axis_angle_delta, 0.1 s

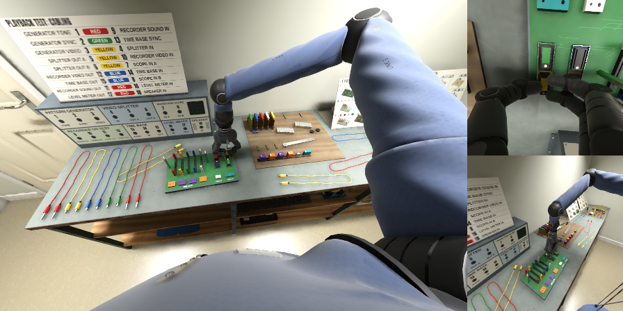R 664 -38 51, 3 -1 -100, -6 100 -1, 6, tips 0 -17 159, 15 12 160, -15 12 161. Base. Head -7 52. Camera 132 -13 710, 61 -7 -79, -12 -99 0

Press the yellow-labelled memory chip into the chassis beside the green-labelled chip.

position: 0.0 0.0 -0.6; gripper: 0.0; thumb: 0.0 1.4 -0.9; index: 0.0 -1.1 -0.6; middle: 0.0 -1.2 -0.7
base: 0.0 0.0 0.0
